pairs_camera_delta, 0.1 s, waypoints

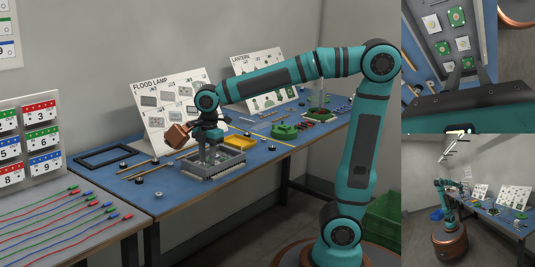R 23 91 1641, -1 94 35, 72 25 -65, 36. Base. Camera 730, 1 -93 -36

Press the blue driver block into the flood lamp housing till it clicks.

position x=+0 y=-48 z=-19 rotation rx=+0.1 ry=+0.6 rz=+0.1
